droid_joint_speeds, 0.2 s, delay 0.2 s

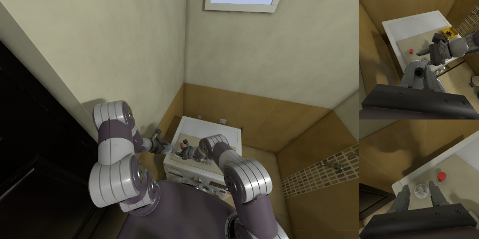R joints -34 53 51 64 141 36 12, 415 160 85, 30 65 -69, 90 -43 -1, 50. L joints 35 -4 67 110 102 42 10, 344 224 247, 56 -40 -72, -57 -82 1, 27. Torso joints 896. Base. Camera -6 27 924, 64 21 -74, 31 -95 0

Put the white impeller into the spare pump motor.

[-0.06, 0.39, -0.13, -0.31, 0.03, -0.05, 0.04, 0.62, 0.00, 0.01, 0.01, -0.01, 0.00, 0.00, -0.01, 0.82, 0.002, 0.000, 0.000, 0.00]
